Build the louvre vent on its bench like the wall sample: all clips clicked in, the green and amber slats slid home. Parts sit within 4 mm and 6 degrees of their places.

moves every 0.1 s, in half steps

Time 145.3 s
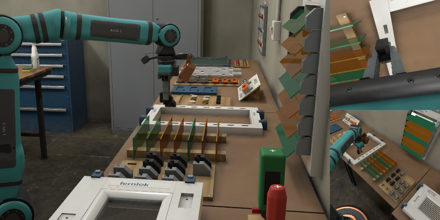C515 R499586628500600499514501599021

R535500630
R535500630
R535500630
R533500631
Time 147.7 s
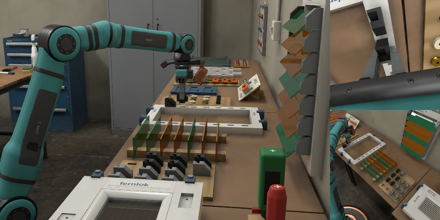C515 R516600687500600500514500599021

R497516494
R497524494
R497522496
R498520498
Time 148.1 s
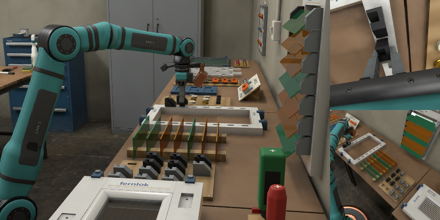C515 R516603687500600500514500599021

R500520498
R497524496
R499524496
R497526496
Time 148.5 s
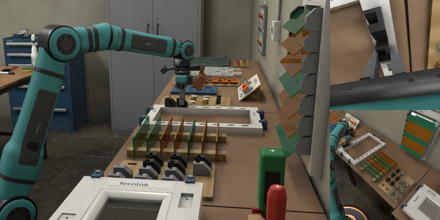C515 R516606687501600501514499599021

R497532496
hold
R499530496
R497520496
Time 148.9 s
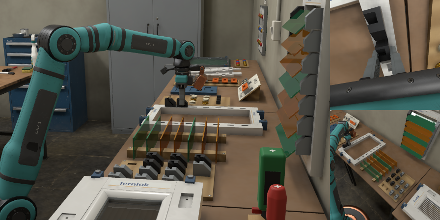C515 R516606687500600500514500599021

R497510496
R497500496
R497492496
R497490494
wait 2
R497494494500500500517
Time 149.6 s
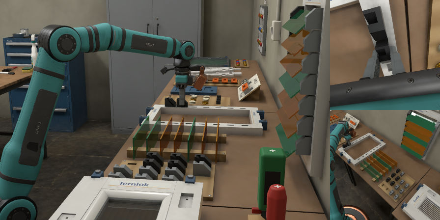C515 R516606687500600500514500599021

R497496496
hold
hold
R500490498
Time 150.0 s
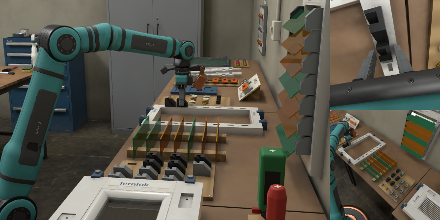C515 R516606687500600500514500599038

R499476496
R499452494
R497434490
R493424469
